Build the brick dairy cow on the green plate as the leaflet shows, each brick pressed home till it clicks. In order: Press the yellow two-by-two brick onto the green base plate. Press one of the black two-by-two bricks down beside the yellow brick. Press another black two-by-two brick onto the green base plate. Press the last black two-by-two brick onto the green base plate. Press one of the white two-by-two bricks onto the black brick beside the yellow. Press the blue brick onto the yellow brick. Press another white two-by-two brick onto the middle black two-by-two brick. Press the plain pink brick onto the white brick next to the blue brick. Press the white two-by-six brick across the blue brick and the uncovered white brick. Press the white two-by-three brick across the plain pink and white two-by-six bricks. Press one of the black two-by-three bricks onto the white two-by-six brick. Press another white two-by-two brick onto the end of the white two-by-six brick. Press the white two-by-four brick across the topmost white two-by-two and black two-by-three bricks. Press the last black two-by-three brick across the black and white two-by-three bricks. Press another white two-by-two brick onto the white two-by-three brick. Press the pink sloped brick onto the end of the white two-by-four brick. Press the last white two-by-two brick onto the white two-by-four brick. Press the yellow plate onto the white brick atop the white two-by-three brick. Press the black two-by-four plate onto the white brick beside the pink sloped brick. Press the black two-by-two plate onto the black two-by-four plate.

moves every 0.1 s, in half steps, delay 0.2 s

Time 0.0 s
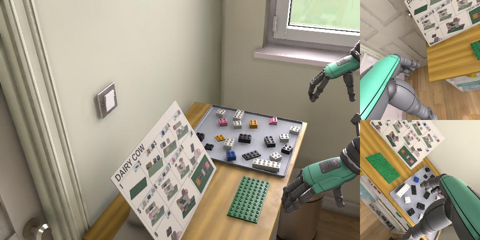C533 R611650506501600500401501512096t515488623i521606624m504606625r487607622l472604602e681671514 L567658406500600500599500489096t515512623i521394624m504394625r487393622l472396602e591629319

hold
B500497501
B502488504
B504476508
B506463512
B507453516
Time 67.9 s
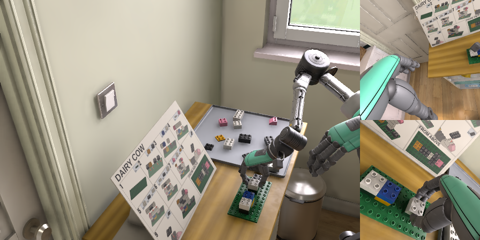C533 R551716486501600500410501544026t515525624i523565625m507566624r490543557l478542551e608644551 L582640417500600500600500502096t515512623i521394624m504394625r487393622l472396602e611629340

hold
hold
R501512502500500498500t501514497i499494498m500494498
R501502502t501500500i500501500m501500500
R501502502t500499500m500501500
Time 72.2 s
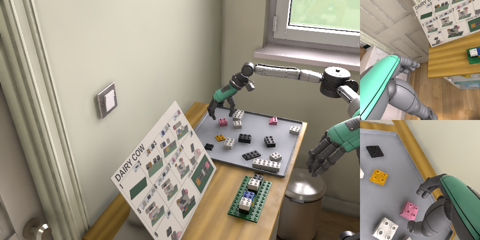C533 R535714588500600500401500487056t515511624i523582625m507582625r490540566l478539560e638670569 L581640417500600500600500502096t515512623i521394624m504394625r487393622l472396602e611630340

R501528502t500504500i500496500m500495500
R502516500t500504500i500496500m500495500
Rt500504500i500496500m500495500
R500500500t500504500i500496500m500495500
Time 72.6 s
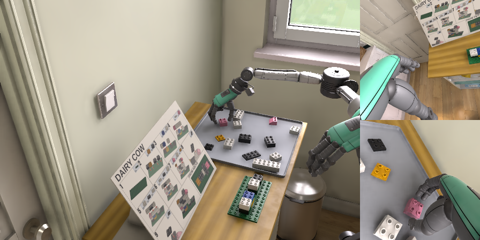C533 R535720589500600500401501486044t515517624i523576625m506576625r490540566l478539560e638670569 L581640417500600500600500502096t515512623i521394624m504394625r487393622l472396602e611630340

Rt500504500i500496500m500495500
Rt500504500i500496500m500495500
R500496500t500504500i500496500m500495500
R500480500t500501500i500496500m500499500
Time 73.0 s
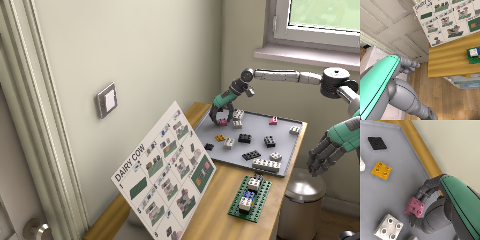C533 R535721589500600500401500486033t515522624i523571625m506569625r490540566l478539560e638670569 L581640417500600500600500502096t515512623i521394624m504394625r487393622l472396602e611630340

R501462494t500499500i500496501
R503448470500502500500t500501500i500501500m500499499
R503444441500504498500t500507499i500500499m500496499
R504454413500508498500t501512498i500498499m500495499r500501498l501500498
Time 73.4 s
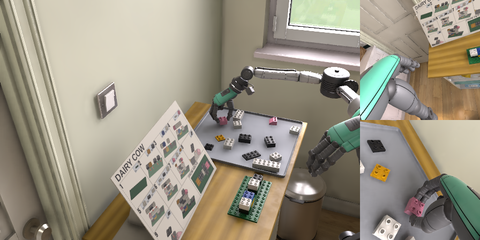C533 R535718589500600500401500486030t515522625i523567626m506567626r490540566l478539560e638670569 L581640417500600500600500502096t515512623i521394624m504394625r487393622l472396602e611630340

R506470395500512500500t501513497i500495499m500494498r500500497
R506484386500516500500m499493498r500500497l501500497
R506488384500516500500i499494499r500500497
R506492384498518500500m499492498r500500497l500500498
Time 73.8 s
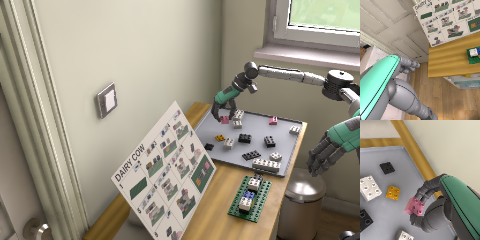C533 R536709573501600501400501492028t515525624i524567625m507567626r490540564l479539558e642674569 L581640417500600500600500502096t515512623i521394624m504394625r487393622l472396602e611630340

R506492384498518500500r500500497l500500498
R504492384498518500500
R504492384500518500500m500493497r500500497l500501498
R504492384500518500500e457446492
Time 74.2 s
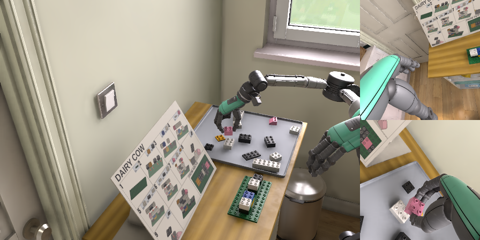C533 R537707549500600501400500504027t515524624i523567625m506566626r491540560l479540555e642674569 L581640417500600500600500502096t515512623i521394624m504394625r487393622l472396602e611630340

R505490382498518500500r499501498l500501498e448440486
R505492382498518500500e439436478
R505488382498518500500e434424468
R507492382498518500500t500512498r500501499l500501499e426426456
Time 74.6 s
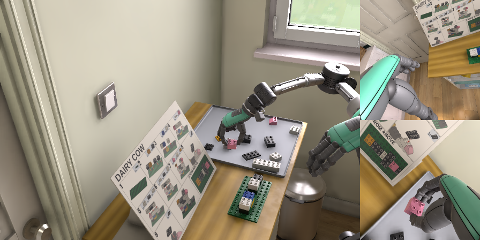C533 R538705526501600501401500516027t515524624i523566625m506565626r490540558l479541553e634663568 L581640417500600500600500502096t515512623i521394624m504394625r487393622l472396602e610630340

R507490382498518500500
R505492382498518500500
R505490382498516500500r500502499l500500499
R507494382500516500500e423444414
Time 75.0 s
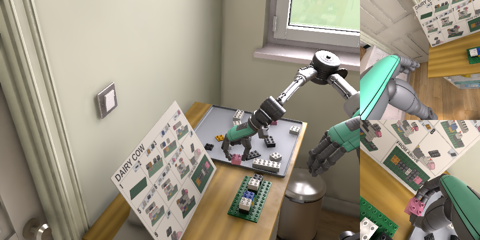C533 R539704502501600501404501529027t515524624i523566625m506565625r490541556l478542552e619648559 L581640417500600500600500502096t515512623i521394624m504394625r487393622l472396602e611630340

R506496384500514500500
R506506393498510500500e433480417
R505516409498508500500e435514434
R503528441e448538465
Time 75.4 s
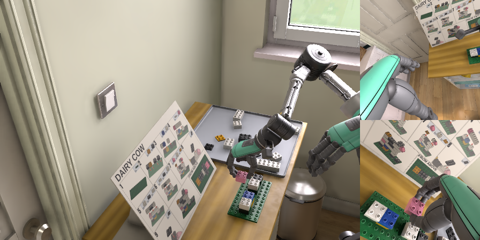C533 R540703479501600501408500539027t515524625i523566625m506565625r490543556l478542551e604636542 L581640417500600500600500502096t515512623i521394624m504394625r487393622l472396602e611629340

R500532473e470532487
R501524496
hold
hold
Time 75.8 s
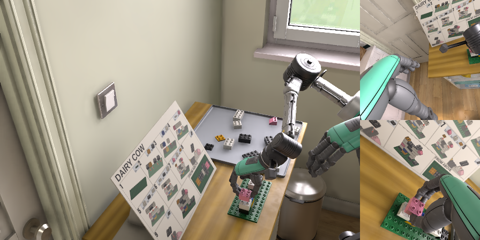C533 R540707465501600501410501543027t515524625i523566625m506565625r490543556l478542551e593640533 L581640417500600500600500502096t515512623i521394624m504394625r487393622l472396602e611630340

R500498500
hold
R502500500497496503500
R504500501495494505500
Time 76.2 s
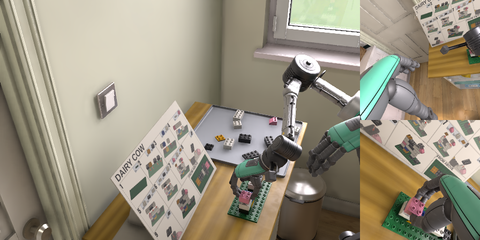C533 R541709465501600500410501543027t515524625i523566625m506565625r490543556l478542551e593640533 L581640417500600500600500502096t515512623i521394624m504394625r487393622l472396602e611630340

R504502501495496505500
R502504500
R500508500
R500508500
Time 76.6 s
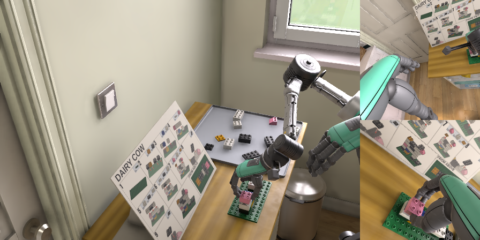C533 R541709465498600498408499540027t515524625i523566625m506565625r490543556l478542551e594641535 L581640417500600500600500502096t515512623i521394624m504394625r487393622l472396602e611630340

hold
R502502500
hold
hold
R500510500t500519495i499492498m500491497r500500501l501500501
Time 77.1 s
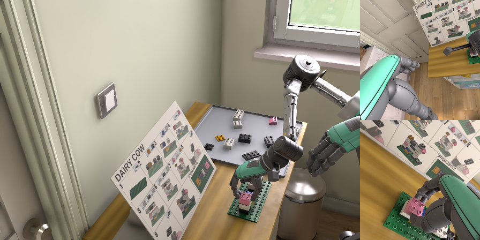C533 R541710465498600498408499540027t515524625i523566625m506565625r490543556l478542551e594641535 L581640417500600500600500502096t515512623i521394624m504394625r487393622l472396602e611630340

R500518500t501526492i499489497m500487495
R500524500
R500526500t502526492r500500499
R500524500l500500499
